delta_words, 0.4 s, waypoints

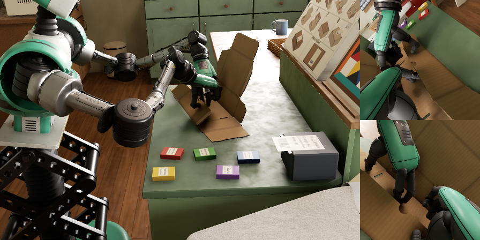R 67 535 1281, 11 99 7, 89 -13 44, 31, tips 16 15 107, 16 78 108, 6 44 74, -10 40 66, -22 39 60. L 54 551 1394, 4 100 -1, -14 2 99, 96, tips 16 8 123, 24 -106 124, 4 -106 126, -10 -40 66, -21 -39 60. Base. Camera 567, -2 42 91, 100 5 0

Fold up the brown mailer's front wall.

R right 9 down 12 away 1 cw 1 close 15t498505498i500499500m500500500r500500500l500500500 L left 2 down 18 away 2 tipaway 3 cw 1 tipleft 2t499500499i500500500m509506503r500500500l500499500 B500500500
